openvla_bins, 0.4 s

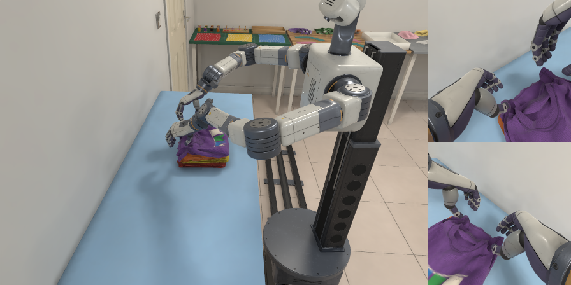R -112 -101 1365, -5 95 31, -97 3 -25, 34, tips 15 23 124, 21 71 125, 4 73 125, -13 72 121, -28 74 110. L -141 -4 1273, -14 67 73, 98 22 -2, 37, tips 15 -21 124, 21 -72 125, 4 -73 125, -13 -73 122, -28 -75 109. Base. Camera 816, 1 -84 -55

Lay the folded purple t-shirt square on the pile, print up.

130 136 131 128 132 125 81 128 127 129 128 128 128 128 126 128 128 127 128 128 126 128 146 122 121 129 136 120 76 128 123 127 128 131 128 128 130 128 128 130 127 129 129 128 128 128 128
